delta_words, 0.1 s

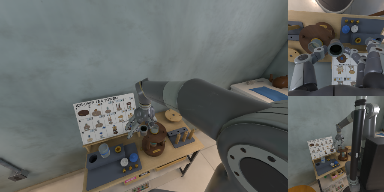R -2 520 392, -4 100 -1, -94 -4 -33, 48, tips 0 -37 176, 30 99 175, 0 34 178, -30 99 175. Base. Camera 810, 0 58 81, 100 0 0

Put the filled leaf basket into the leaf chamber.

R right 38 up 30 away 25 tipright 1 close 15t500510497i500500500m500484496r500500500 B500500500
